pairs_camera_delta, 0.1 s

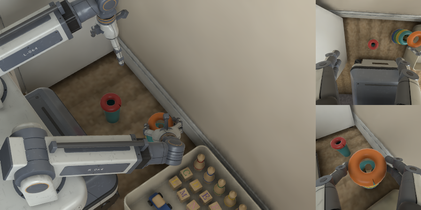R 13 68 1832, -14 -31 94, 99 -12 10, 80, tips 0 -52 146, 12 46 147, -12 45 146. L -166 -196 1757, -4 50 87, 60 71 -38, 126, tips 0 75 145, 12 -74 147, -12 -74 147. Camera 1841, 4 -50 -87

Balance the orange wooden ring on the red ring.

R: position x=-14 y=-29 z=-8 rotation rx=+0.5 ry=-1.4 rz=-2.0 grip=-15 thumb thumb_x=+0 thumb_y=+11 thumb_z=+0 index index_x=+0 index_y=-14 index_z=-1 middle middle_x=+0 middle_y=-9 middle_z=-1
